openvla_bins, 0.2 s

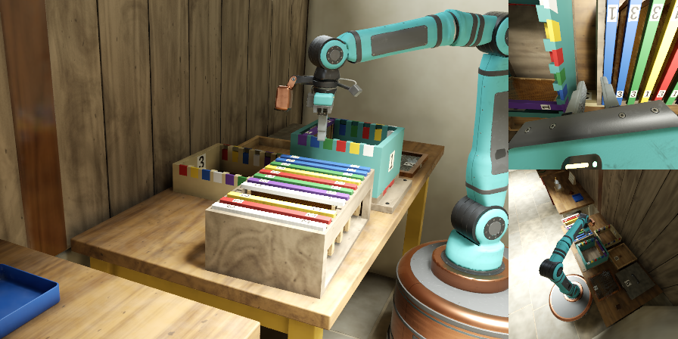R 187 -96 1518, -3 95 33, -20 31 -93, 27. Camera 609, 3 -95 -32

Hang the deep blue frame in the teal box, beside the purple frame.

131 143 115 126 148 135 63
